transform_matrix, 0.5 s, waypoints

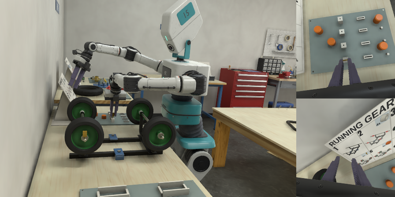R 670 -166 236, 36 27 -90, -48 -77 -42, 41. L 422 -174 58, 3 -31 -95, -99 -11 1, 15. Base. Camera 507 1422 533, -18 -96 -22, -98 17 8
right matrix: 0.804 -0.476 0.355 0.670 -0.576 -0.772 0.269 -0.166 0.146 -0.421 -0.895 0.236; gripper: 0.041
left matrix: 0.102 -0.994 0.026 0.422 -0.945 -0.105 -0.311 -0.174 0.312 0.007 -0.950 0.058; gripper: 0.015
base: 0.000 0.000 0.000

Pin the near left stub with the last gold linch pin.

right matrix: 0.804 -0.476 0.356 0.669 -0.576 -0.772 0.269 -0.166 0.146 -0.421 -0.895 0.237
left matrix: 0.069 -0.996 0.057 0.410 -0.940 -0.084 -0.332 -0.056 0.335 -0.031 -0.942 0.136; gripper: 0.000
